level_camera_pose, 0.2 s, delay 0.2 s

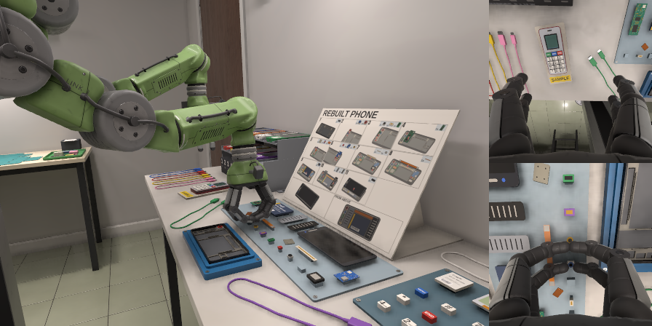R 4 287 716, 6 98 -16, -93 0 -37, 0, tips 18 -7 130, 18 5 130, -18 11 132, -18 -11 132. L -145 130 997, 0 100 0, 36 0 -93, 126, tips 18 74 147, 18 -74 147, -18 -74 147, -18 74 147. Base. Camera 303, -1 19 98, 100 5 0
R501572429506598484407500463000t500500500i500500500m500500500r500500500 L464533499500600500536500407126t500500500i500500500m500500500r500500500 B500500500

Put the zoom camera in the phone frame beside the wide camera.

R495569426508599486407502463000t500502499i500497498m500493497r500507497
